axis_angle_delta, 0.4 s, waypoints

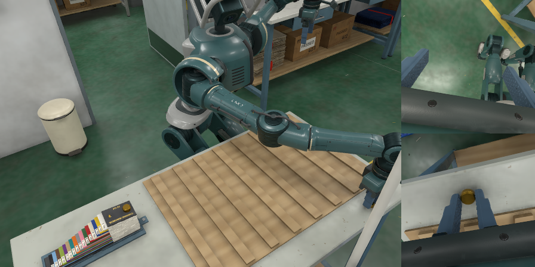R 643 -284 817, 0 -1 -100, -50 -87 1, 22. L 273 359 1014, 1 1 -100, 1 -100 -1, 110. Base. Camera 518 -1000 1570, -40 66 -63, 88 47 -6

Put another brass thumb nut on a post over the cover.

right position: 0.0 0.0 0.6; rotation: 0.35 -0.73 -0.59 0.1; gripper: 0.0
left position: 0.0 0.0 0.0; rotation: -0.60 0.38 -0.71 0.6
base: 0.0 0.0 0.0
